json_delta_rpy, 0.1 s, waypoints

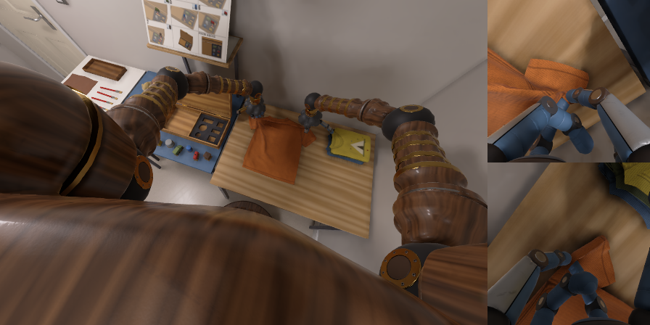R 796 -198 53, 16 -24 -96, -98 8 -19, 0, tips 0 -8 177, 140 0 161, -1 12 179, 26 0 113. L 776 166 51, 17 0 -99, 0 100 0, 1, tips 0 7 177, -26 0 114, -1 -13 180, -140 0 160. Base. Head 18 69. Camera 93 18 971, 34 11 -93, 31 -95 0

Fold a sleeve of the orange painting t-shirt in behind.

{"right": {"position": {"x": 6.3, "y": 0.0, "z": -14.0}, "rotation": {"roll": -1.9, "pitch": 3.5, "yaw": -0.4}, "thumb": {"thumb_x": 0.0, "thumb_y": 6.1, "thumb_z": -3.3}, "index": {"index_x": -0.3, "index_y": 0.0, "index_z": 0.1}, "middle": {"middle_x": 1.0, "middle_y": -8.9, "middle_z": -4.9}, "ring": {"ring_x": 0.0, "ring_y": 0.0, "ring_z": 0.7}}, "left": {"position": {"x": 8.2, "y": 0.6, "z": -14.0}, "rotation": {"roll": 0.3, "pitch": 3.8, "yaw": 0.0}, "thumb": {"thumb_x": 0.0, "thumb_y": -4.7, "thumb_z": -2.6}, "index": {"index_x": -0.2, "index_y": 0.0, "index_z": 0.7}, "middle": {"middle_x": 0.9, "middle_y": 7.9, "middle_z": -4.0}, "ring": {"ring_x": 0.6, "ring_y": 0.0, "ring_z": 0.8}}, "base": {"forward": -0.2, "left": -0.5, "turn_left": 0.0}}
